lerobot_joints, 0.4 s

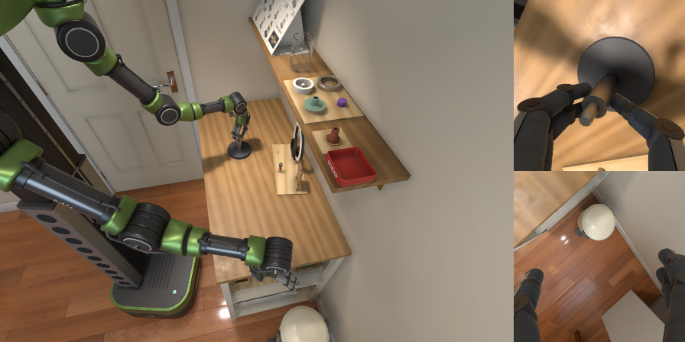R joints 6 39 51 8 -111 12, 692 -275 1034, 30 -4 -95, 90 -31 29, 126, tips 0 -75 146, 12 74 147, -12 74 147. L joints 34 22 61 -10 -61 -155, 507 509 924, -17 -24 -96, 54 79 -29, 19, tips 0 20 145, 12 -17 146, -12 -16 146. Torso joints 834. Base. Camera 640 -552 1917, -2 64 -77, 100 5 1
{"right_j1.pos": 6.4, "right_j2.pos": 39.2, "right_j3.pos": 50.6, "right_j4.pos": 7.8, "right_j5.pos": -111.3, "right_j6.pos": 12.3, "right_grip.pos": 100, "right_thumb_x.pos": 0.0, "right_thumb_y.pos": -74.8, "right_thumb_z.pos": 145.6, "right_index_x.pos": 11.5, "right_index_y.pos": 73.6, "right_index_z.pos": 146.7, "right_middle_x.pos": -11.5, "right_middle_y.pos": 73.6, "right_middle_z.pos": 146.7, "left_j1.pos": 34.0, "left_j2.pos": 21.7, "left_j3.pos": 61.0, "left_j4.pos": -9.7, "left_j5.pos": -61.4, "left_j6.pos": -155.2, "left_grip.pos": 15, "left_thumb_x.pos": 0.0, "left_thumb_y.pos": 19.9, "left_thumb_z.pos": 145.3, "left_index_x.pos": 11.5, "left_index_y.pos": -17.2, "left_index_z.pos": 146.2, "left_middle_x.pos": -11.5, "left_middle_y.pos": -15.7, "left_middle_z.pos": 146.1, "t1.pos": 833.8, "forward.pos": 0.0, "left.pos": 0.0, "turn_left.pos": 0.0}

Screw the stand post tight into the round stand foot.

{"right_j1.pos": 6.4, "right_j2.pos": 39.2, "right_j3.pos": 50.6, "right_j4.pos": 7.8, "right_j5.pos": -111.3, "right_j6.pos": 12.3, "right_grip.pos": 100, "right_thumb_x.pos": 0.0, "right_thumb_y.pos": -74.8, "right_thumb_z.pos": 145.6, "right_index_x.pos": 11.5, "right_index_y.pos": 73.6, "right_index_z.pos": 146.8, "right_middle_x.pos": -11.5, "right_middle_y.pos": 73.6, "right_middle_z.pos": 146.7, "left_j1.pos": 34.3, "left_j2.pos": 21.7, "left_j3.pos": 60.9, "left_j4.pos": -15.7, "left_j5.pos": -65.5, "left_j6.pos": -135.4, "left_grip.pos": 19, "left_thumb_x.pos": 0.0, "left_thumb_y.pos": 23.2, "left_thumb_z.pos": 145.6, "left_index_x.pos": 11.5, "left_index_y.pos": -20.0, "left_index_z.pos": 146.3, "left_middle_x.pos": -11.5, "left_middle_y.pos": -18.8, "left_middle_z.pos": 146.2, "t1.pos": 833.9, "forward.pos": 0.0, "left.pos": 0.1, "turn_left.pos": 0.0}
